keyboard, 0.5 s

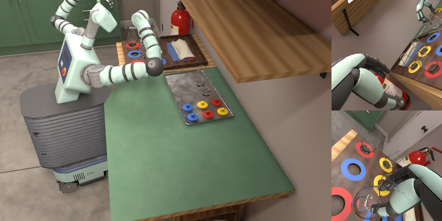R -136 781 1529, 0 100 0, 12 0 99, 40, tips 13 12 105, 18 64 106, 3 66 106. L -394 721 1889, 41 91 -9, -88 42 20, 52, tips 13 -7 105, 18 -71 106, 4 -72 106. Base. Camera 943, 0 65 76, 100 0 0

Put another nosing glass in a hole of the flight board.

R> a42 f4 w64 q4 x15
